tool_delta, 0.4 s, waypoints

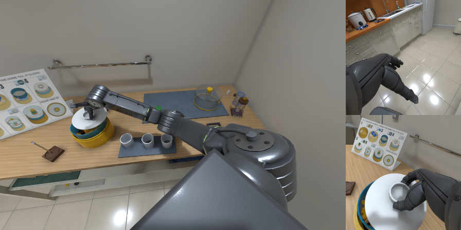R -415 428 383, -40 90 -18, -57 -9 81, 50, tips 11 7 104, 20 70 105, 5 70 105, -9 36 47, -18 36 43. L -460 439 -91, -39 91 15, 24 -5 97, 81, tips 13 10 103, 18 -89 104, 3 -90 105, -11 -90 102, -24 -88 86. Base. Head -40 49. Camera 590, 0 75 66, 100 0 0

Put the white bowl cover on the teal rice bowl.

R525501521512496496485t504529495i499485498m500486497r500499500l500500500 L500500500t500500500 B500500500
